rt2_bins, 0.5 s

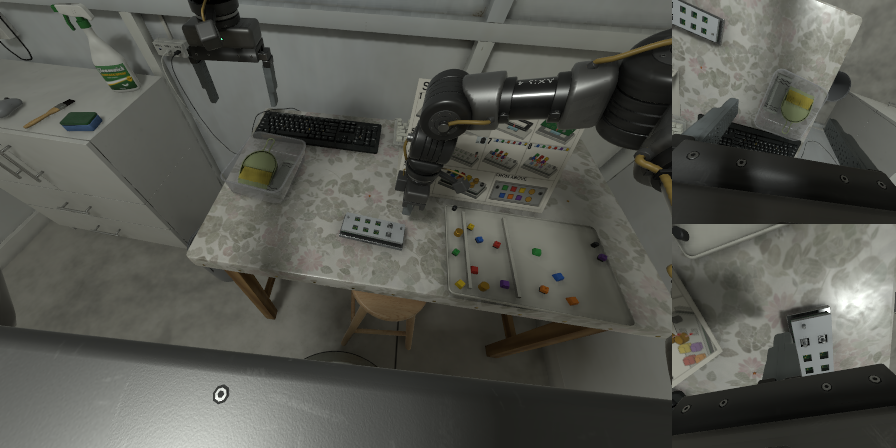R 533 -134 81, 0 0 -100, -99 15 0, 0. L 588 235 324, 0 0 -100, 0 100 0, 110. Base. Camera 121 7 603, 56 5 -83, 10 -100 0

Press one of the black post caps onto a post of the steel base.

0 169 44 126 128 129 134 255 128 128 128 128 128 128 0 128 128 128
